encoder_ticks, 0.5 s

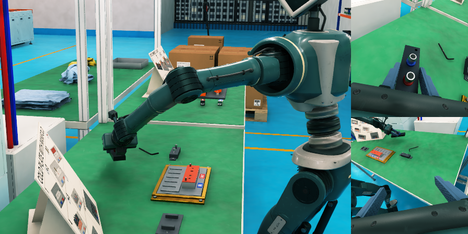R joints -16 65 30 121 -64 75 -49, 365 -287 270, 29 77 -57, 94 -35 0, 110. L joints 82 70 -119 80 1 20 -103, 550 398 81, 68 -47 -57, -57 -82 0, 42. Torso joints 430. Base. Camera -585 1526 626, 59 -76 -26, -79 -61 2
1861,2785,2389,3424,1320,2901,1491,110,2979,2849,694,2963,2063,2279,881,42,430,0,0,2048

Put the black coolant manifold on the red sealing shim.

1861,2786,2391,3424,1321,2902,1492,110,2966,2948,760,3214,2122,1783,1012,32,429,0,0,2048
